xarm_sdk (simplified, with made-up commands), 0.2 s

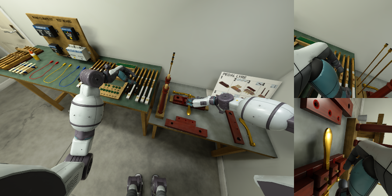R 666 -365 96, 80 13 -59, -28 95 -16, 16, tips 24 33 133, 26 84 135, 9 54 93. L 637 106 344, 9 -79 -61, -99 -14 4, 28, tips 21 -24 153, 22 -92 154, 9 -54 93. Base. Camera 156 3 789, 59 2 -81, 3 -100 0
right.set_servo_cartesian([665.8, -365.2, 95.6, -164.8, 52.4, -151.5])
right.set_gripper_position(113)
right.move_thumb(24.0, 32.7, 132.9)
right.move_index(25.6, 83.7, 134.7)
right.move_middle(8.6, 54.2, 92.8)
left.set_servo_cartesian([636.8, 106.1, 344.0, 175.8, -52.3, -78.5])
left.set_gripper_position(203)
left.move_thumb(21.5, -24.2, 153.3)
left.move_index(21.7, -91.8, 154.3)
left.move_middle(8.7, -54.1, 92.9)
base.move(0.0, 0.0, 0.0)

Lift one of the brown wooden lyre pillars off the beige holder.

right.set_servo_cartesian([670.6, -366.5, 101.1, -157.1, 52.2, -137.2])
right.set_gripper_position(112)
right.move_thumb(24.1, 32.5, 132.9)
right.move_index(25.7, 84.4, 134.7)
right.move_middle(8.6, 54.3, 92.9)
left.set_servo_cartesian([641.1, 51.4, 328.9, 177.4, -50.5, -85.2])
left.set_gripper_position(205)
left.move_thumb(21.6, -23.7, 153.4)
left.move_index(21.7, -92.0, 154.0)
left.move_middle(8.7, -53.8, 92.9)
base.move(0.1, -0.1, 0.0)
